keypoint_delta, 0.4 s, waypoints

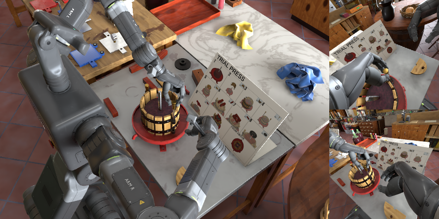R 88 884 634, -52 74 43, 64 0 77, 20, tips 15 29 125, 21 64 126, 4 64 125, -12 65 121, -27 67 109. L 30 924 785, 0 94 -35, -99 -4 -10, 10, tips 14 -34 124, 24 -61 125, 6 -58 125, -10 -43 56, -22 -42 51. Base. Camera 1185, 0 78 63, 100 0 0

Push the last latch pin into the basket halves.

R500500500497500497503500503t500500500l500499500 L502536499508501501488500499t502488496i498507498m500503499r500500500l500500500 B500500500
